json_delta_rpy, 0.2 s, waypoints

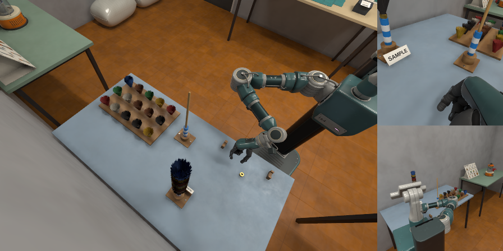R 526 -182 68, 42 19 -89, 42 -91 1, 23, tips 15 20 124, 15 73 125, 6 43 74, -10 40 66, -21 39 60. Base. Camera 938 -173 898, -38 -32 -87, -73 68 6

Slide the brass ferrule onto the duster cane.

{"arm": {"position": {"x": 0.6, "y": 49.5, "z": -24.7}, "rotation": {"roll": 0.1, "pitch": 0.1, "yaw": 0.1}, "thumb": {"thumb_x": 0.1, "thumb_y": 0.8, "thumb_z": 0.6}, "index": {"index_x": -0.5, "index_y": 0.0, "index_z": 0.0}, "middle": {"middle_x": 0.0, "middle_y": 0.6, "middle_z": -0.1}, "ring": {"ring_x": -0.1, "ring_y": 0.0, "ring_z": -0.5}, "little": {"little_x": 0.3, "little_y": 0.0, "little_z": 0.1}}}
